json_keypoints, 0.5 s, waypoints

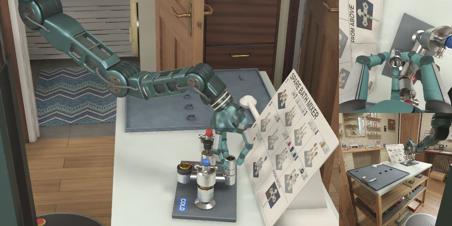R 634 -367 111, 7 -19 -98, -96 25 -12, 31, tips 0 -24 153, 20 12 152, -21 12 152. Base. Camera 467 -1632 956, 0 88 -48, 100 -1 -1
{"arm": {"points": [626.3, -344.1, 228.3, 659.0, -373.9, 113.9, 609.7, -360.9, 107.9], "thumb": [0.0, -24.3, 152.8], "index": [20.3, 11.7, 151.6], "middle": [-21.0, 12.1, 152.2]}, "base": [0.0, 0.0, 0.000]}

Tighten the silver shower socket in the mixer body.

{"arm": {"points": [626.0, -344.6, 228.3, 659.7, -355.5, 110.3, 609.9, -380.8, 111.6], "thumb": [0.0, -27.1, 152.8], "index": [21.0, 12.2, 151.1], "middle": [-22.7, 13.2, 151.8]}, "base": [-0.1, 0.0, 0.000]}
